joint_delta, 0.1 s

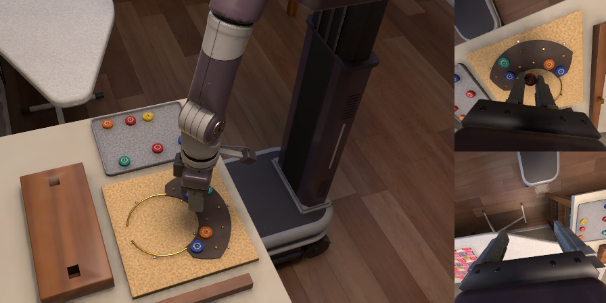R joints -9 26 23 128 0 3 9, 318 -145 234, 0 0 -100, 0 100 0, 94. L joints 33 59 34 66 2 20 -63, 417 413 75, 1 -1 -100, 48 88 0, 24. Torso joints 930. Base. Camera 639 991 924, -29 -60 -75, -93 36 7

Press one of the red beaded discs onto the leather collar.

R500500500500499501501500 L559551464443482539369476 B500500500
